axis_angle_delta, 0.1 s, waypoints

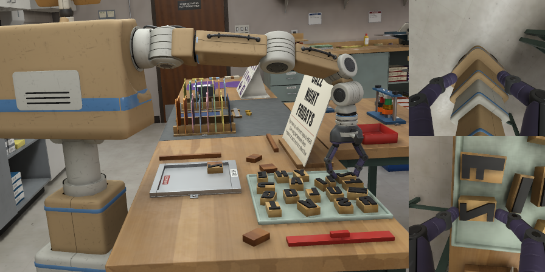R 167 -752 29, 0 0 -100, -32 95 0, 48, tips 0 -32 146, 0 32 146. L 299 298 117, 0 1 -100, 71 -70 0, 56, tips 0 37 146, 0 -36 147. Base. Camera -1083 -658 467, 94 24 -25, 24 -97 -6

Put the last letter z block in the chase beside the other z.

right position: 0.1 0.0 0.2; rotation: -0.05 0.47 -0.88 0.4; gripper: 3.1; thumb: 0.0 1.1 -0.3; index: 0.0 -1.7 -0.4
left position: 0.0 0.1 0.0; rotation: -0.93 0.09 -0.36 0.3; gripper: 5.6; thumb: 0.0 0.0 0.0; index: 0.0 0.0 0.0
base: 0.0 0.0 0.0
